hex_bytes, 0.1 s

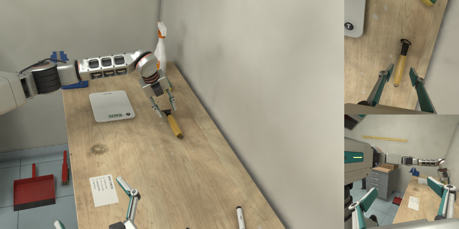R -126 604 485, -56 7 82, 76 -34 55, 144. L 50 784 1119, 38 90 19, 86 -43 29, 52. Camera 1753, 5 58 81, 100 -9 0

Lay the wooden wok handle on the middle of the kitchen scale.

800800800800800800002800804872800800800AFE
